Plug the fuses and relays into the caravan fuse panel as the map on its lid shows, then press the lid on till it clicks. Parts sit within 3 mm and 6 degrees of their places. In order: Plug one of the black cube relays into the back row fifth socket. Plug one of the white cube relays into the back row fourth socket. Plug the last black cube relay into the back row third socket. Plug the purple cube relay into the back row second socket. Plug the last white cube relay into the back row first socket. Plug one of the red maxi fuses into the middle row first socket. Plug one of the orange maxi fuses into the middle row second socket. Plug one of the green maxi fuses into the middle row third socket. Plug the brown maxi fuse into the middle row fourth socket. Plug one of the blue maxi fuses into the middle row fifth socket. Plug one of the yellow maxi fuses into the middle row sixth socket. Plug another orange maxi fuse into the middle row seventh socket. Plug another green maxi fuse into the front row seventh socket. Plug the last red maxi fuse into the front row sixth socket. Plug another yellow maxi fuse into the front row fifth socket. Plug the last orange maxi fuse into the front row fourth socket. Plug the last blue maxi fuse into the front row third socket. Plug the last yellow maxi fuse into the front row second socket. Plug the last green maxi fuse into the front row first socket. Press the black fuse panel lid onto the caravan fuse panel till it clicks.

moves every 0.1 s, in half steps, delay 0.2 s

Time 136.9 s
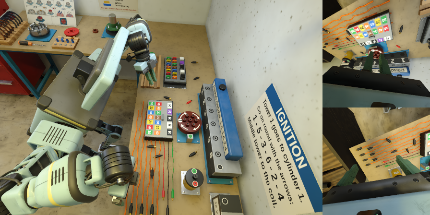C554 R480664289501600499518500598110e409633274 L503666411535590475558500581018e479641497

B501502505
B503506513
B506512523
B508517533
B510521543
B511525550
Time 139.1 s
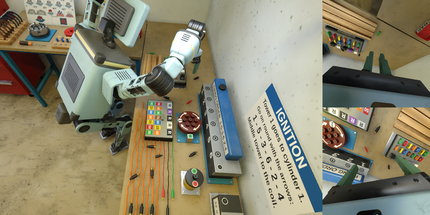C554 R549664446501600500443501582110e510633384 L478666547543590507483500599018e399641591

hold
hold
hold
hold
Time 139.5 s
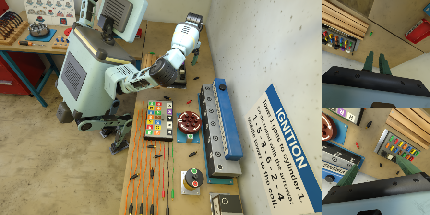C554 R548664458501600500438501579110e513633394 L472666555542590509478500597018e392641594

hold
R494506488500494500500
R485514467500488500500
R470528439500478500500
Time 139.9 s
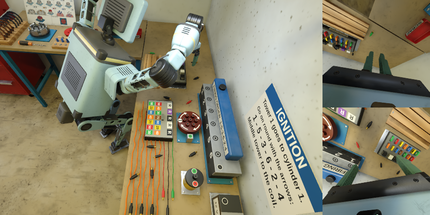C554 R548664457501600500438500579110e513633393 L472666554542590510478500598018e392641594

R458538416500468500474e481556413
R452546399501462502500e480582402
R448546396499462503460e492610407
R457540414498468501472e492594432
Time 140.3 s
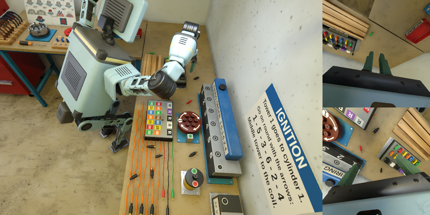C554 R543670445501600500427501568103e511642380 L473666555542590509478500598018e392641594

R470528439498476501500e475552452
R475520452498480501500e462524461
R475520452498482501500e455518462
R476522449498482501476e454518463
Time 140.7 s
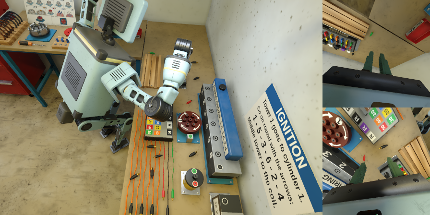C554 R534678427501600501413501549061e508660364 L473666554542590510478500598018e392641594

R475524448498480501500e447518463
R475526448500480500500e436514464
R475526448500482500500e422502467
R471530441498480501495e403490470
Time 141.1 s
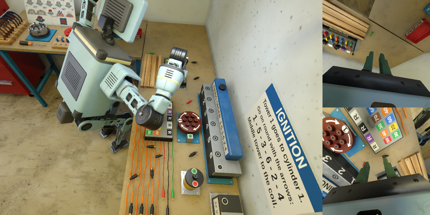C554 R529683416501600500407501535037e497665356 L472666554542590510478500598018e392641594

R463550425498472501500e367486470
R459568413500468500500e360506474
R464582426500474500500e393532481
R478580453500482500500
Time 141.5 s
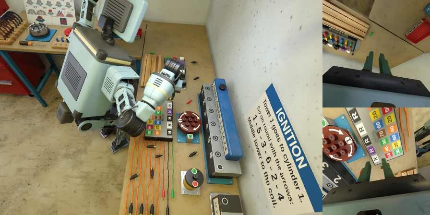C554 R523691403500600500402500519032e475664349 L473666555542590509478500598018e392641594

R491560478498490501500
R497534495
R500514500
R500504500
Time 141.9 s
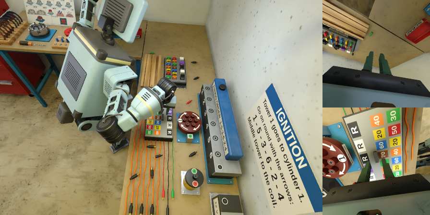C554 R517707391500600500400500505032e458671345 L473666554542590510478500598018e392641594

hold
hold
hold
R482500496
